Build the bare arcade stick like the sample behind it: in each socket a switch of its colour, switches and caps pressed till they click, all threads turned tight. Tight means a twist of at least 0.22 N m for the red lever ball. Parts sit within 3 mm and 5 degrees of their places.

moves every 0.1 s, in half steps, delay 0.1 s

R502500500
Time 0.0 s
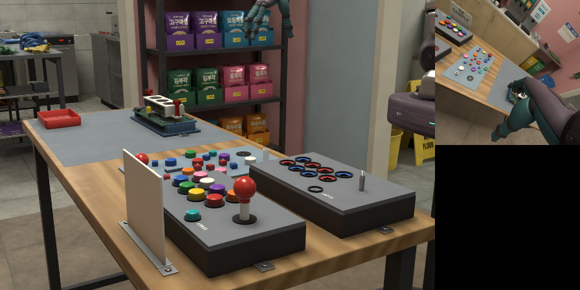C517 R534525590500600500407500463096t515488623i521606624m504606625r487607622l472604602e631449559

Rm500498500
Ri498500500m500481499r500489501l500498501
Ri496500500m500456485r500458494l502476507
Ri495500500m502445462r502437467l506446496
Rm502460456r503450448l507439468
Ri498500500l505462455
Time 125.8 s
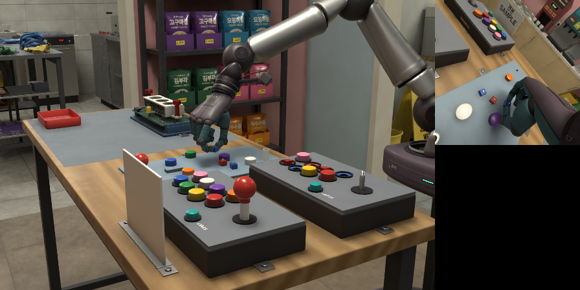C517 R498587521500600500433500426003t518533606i518559607m506543569r490540561l479540556e589501575

R586468407500518500500r500501498
R588470408500520500500t500500499i500498500m500501499
R588472408500520500500m500501500r500501500
R588472408500520500500t500499500m500500502r500500502l501499501
R588474408500518500500i500499499l501499502
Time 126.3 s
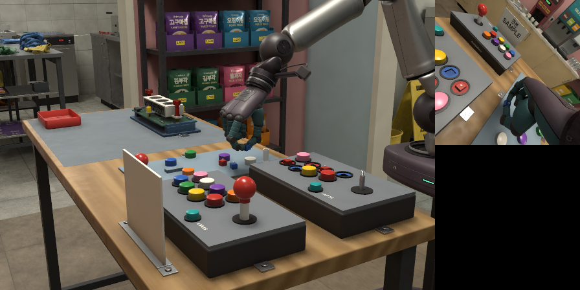C517 R515581501500600500423500436004t518533606i518559608m506544568r490541560l479540555e604490560

R588478408500518500500m500500503r500500502
R584486411498520500500r500500502l500500502
R576500420498520500500t500501500i500498499
R562514434498520500500t500502500i500497499m500500499r499500500l500500499
R547524452500518500500t500502499m500500498r499501498
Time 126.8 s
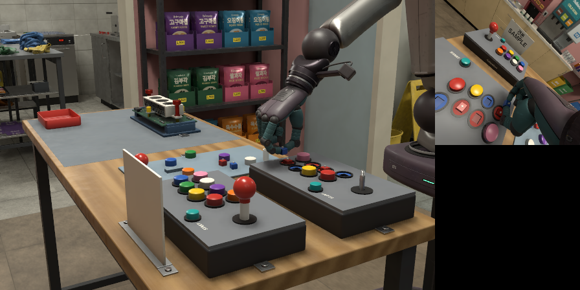C517 R531579484500600500415500447004t518532606i518559608m506544570r490541563l479540557e615486548

R531522468500514500500t500502499i501497499m500500497l500500498
R518516484
Rt500501500m499500500
Ri500498499m500500502r500499500l501500501
Rt500500499r500499501
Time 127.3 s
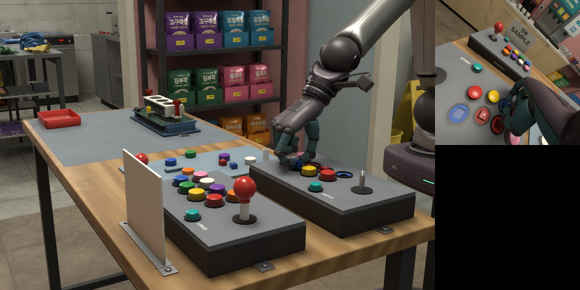C517 R535582479500600500412500452003t518533606i519559608m506544569r490541561l479540555e616486545

Rt500500499m500500502r500499502
Rm500500502l500500501
Ri500499499m500500502r500500502l500500502
hold
Rt500500501m500500501
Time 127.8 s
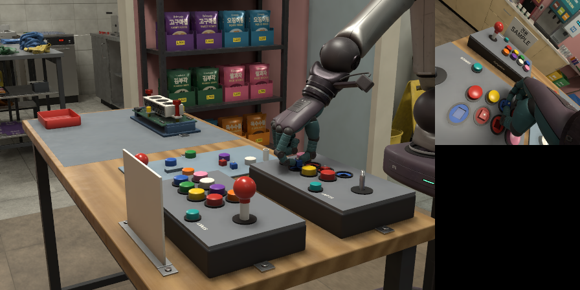C517 R535582479500600500412500452004t518533606i518559608m506544571r490541564l479540558e616486545

Rt500501500i500497499
Rt500502500m500500499r500500499l500500499
Rt500502499m500500498r500500498l500500498
Rt500501499
R499498504i500498499
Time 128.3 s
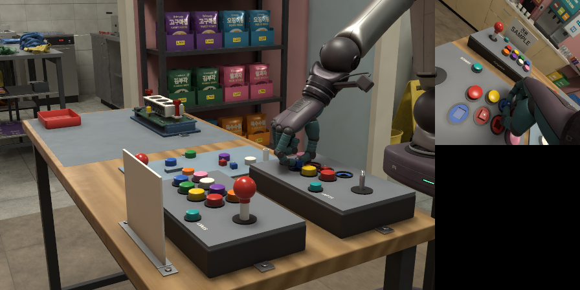C517 R535582479500600500412500452003t518533606i518558608m506543570r490541562l478540556e616486545

R499498506l501500500
Rm500500501r500500501l501500501
hold
Rt500499500i500499500m500500502l500500501
Rr500500501l500500501
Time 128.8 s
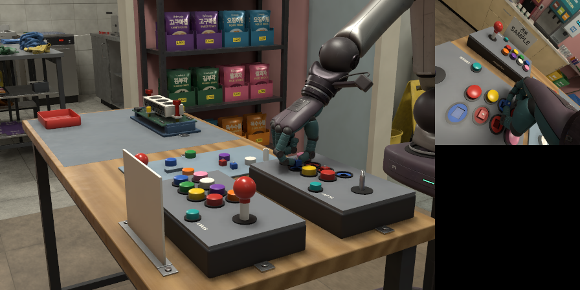C517 R535582480500600500412500452003t518533606i518559608m507543571r490541563l479540557e616486545

hold
Rt500501500m500500501r500500501
hold
hold
hold
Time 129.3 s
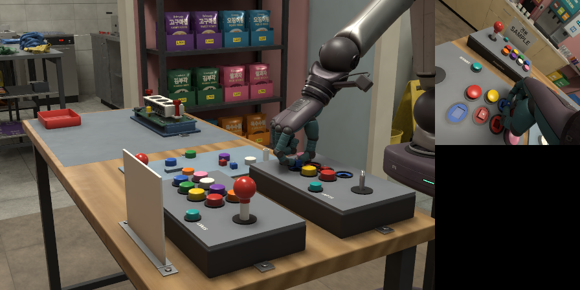C517 R535582480500600500412500452004t518532607i518559608m507543572r490541564l478540558e616486545

R502504502500504500500l500500501
R504508501500508500500
R504510501500508500500r500500501
R502508500
hold
R502502502
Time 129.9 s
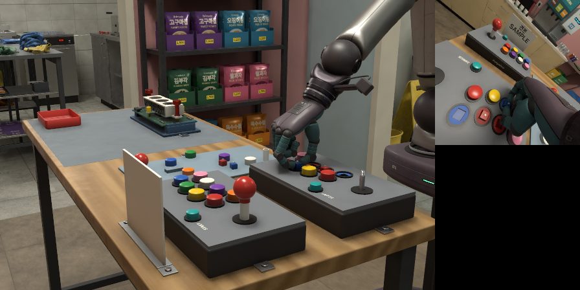C517 R535584480500600500410500456004t518532607i518559608m507543572r490541565l478540559e616486544

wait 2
Ri500499500
Ri500499500
Rt500498500i500502500
Rt500495501i499504500
Ri499505500
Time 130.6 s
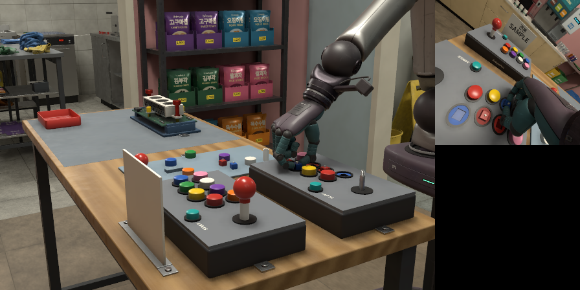C517 R535584480500600500410500456005t518531607i518559608m507543572r490541565l478540559e616486544

hold
Rt500498499
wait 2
R500498502t500501501i500501501
R500490502
R500480502t500501500
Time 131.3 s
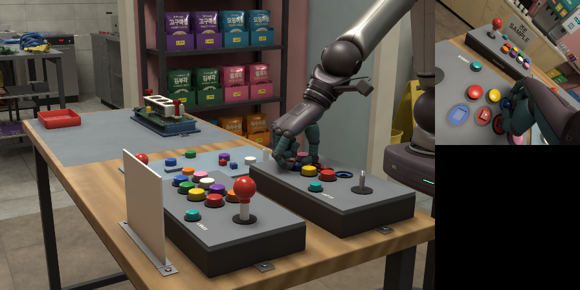C517 R535584480500600500410500456011t518528607i518563608m507543572r490541565l478540559e616486544

R492474497i500502500
R483478491t500501499i500501499m500500501
R477490489t500501500r500500501
R481502491m500500501l501500501
R490512497m500500501
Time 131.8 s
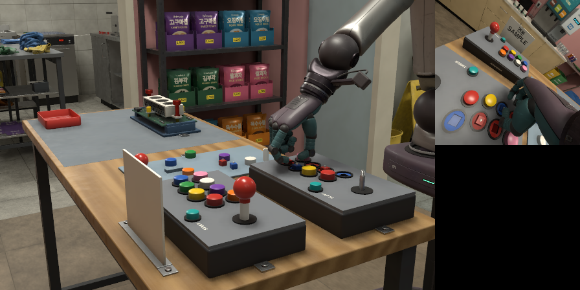C517 R533581478500600500410500456010t518529606i518565608m507543573r490540566l478540559e614487544

R498522500
R500530502
R502536502
R500540502
Rt500499502
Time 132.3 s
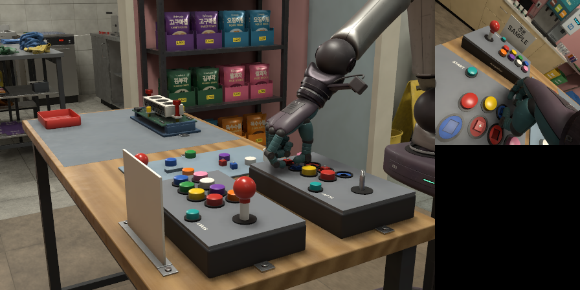C517 R532583477500600500410500456009t517531603i518565608m507543574r490541566l479539560e613487542

Rt501498504
Rt501497506
hold
Rt502496508
R493526503t501490509i499506500
R491500505t501488509
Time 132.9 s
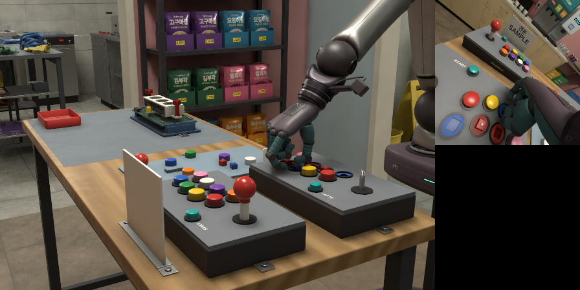C517 R532584477500600500410500456009t517531601i518566608m507543574r490541566l479539560e612487542

R488476514t501486510
R472468542500496500500t501487509
R451468572500492502500t499489506
R432482593498490502500t499498500e477502549
R427502601500488502500t499505496e460510553
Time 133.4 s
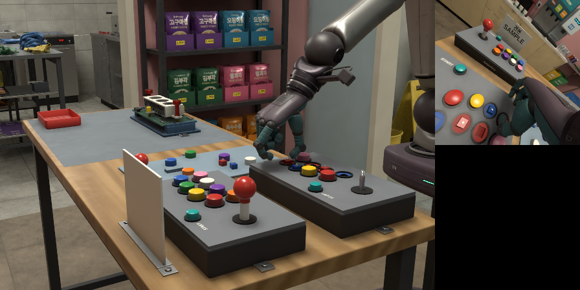C517 R525579486500600500412500453027t517515612i517571608m507543574r490541566l479539560e612487548

R425518602500488500500t499507495
R425524600500488500500
R425528598498490500500t500503498
R427532597498490502500
R434532590500490502500
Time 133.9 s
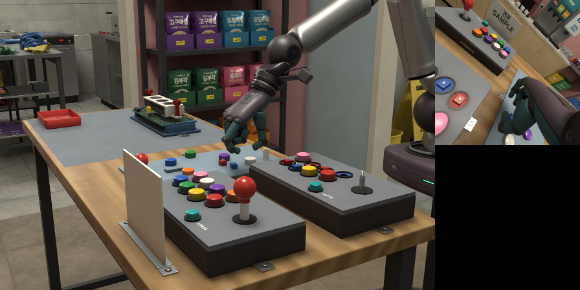C517 R509584507501600500416500446019t517523606i517571608m507543574r490541566l479539560e601492560

R442532579500488502500
R454530564500488500500
R467530548500490500500
R480520529500492500500
hold
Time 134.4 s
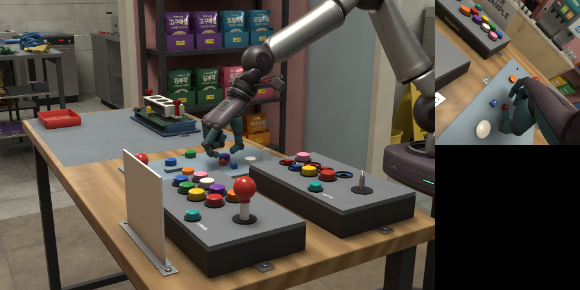C517 R500590519500600500420500440019t517523606i517571608m507543574r490541566l479539560e592498570

hold
hold
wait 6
R502498498
hold
hold
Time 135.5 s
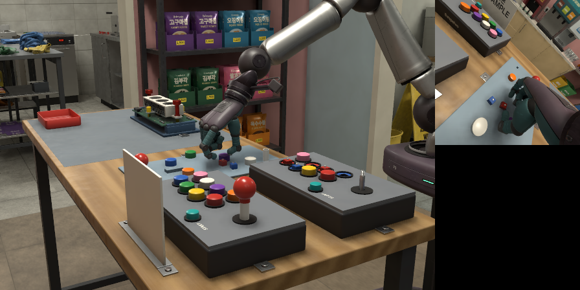C517 R499591520500600500421500439019t517523606i517571608m507543574r490541566l479539560e591499571

hold
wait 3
R502512502t501510500i501489500
R502522502
R502526502t501509500i501495500
R502520500t500499500i500499499
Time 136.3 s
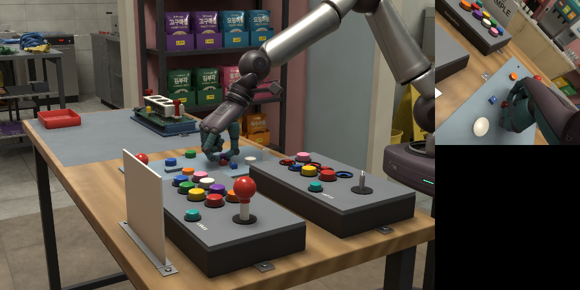C517 R499593520500600500421500439005t518532606i518562608m507543574r490541566l479539560e590500571

R502512500t500496499i501498499m500500498r500500498l500500498
Rt500499500i500497500m499500500r500499500l500499500
Rt500502500m500500501
Rt500504500r500500501l500500501
Rt500501499i500498499m500501500
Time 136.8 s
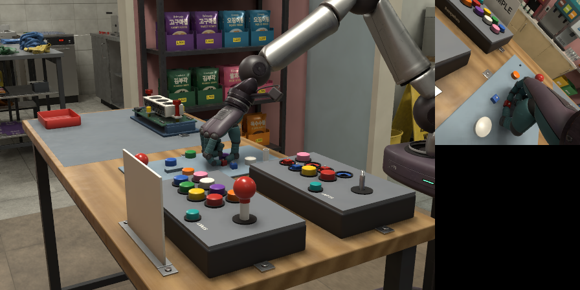C517 R499595520500600500421500439005t518532606i518560608m506543574r490540566l479539560e589500571

Rt500502499i501496499m500500498r500501498l500501498
R502494502m500500497r500500497
R502488502t500502499m500500497r500500497l501500497
R509474495500502502500t500503499i500497499m500500497r500500497l501500498
R523458483500504500500t500502499m500500497r500500497l500500498
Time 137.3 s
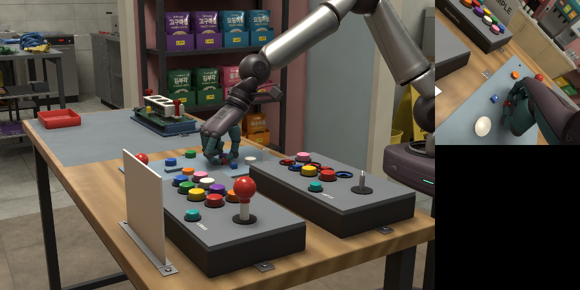C517 R499594520500600500421500439003t518533606i519558608m506543570r490540563l479539557e590499571

R546448464500506500500t500501500i500498499r500501498l500501498
R571446446500506500500l500500499
R588450434500508500500t501500500m500500501r500501501l500500501
R600456426500508500500m500500502r500500502
R602460424500508500500i500499500l500500502
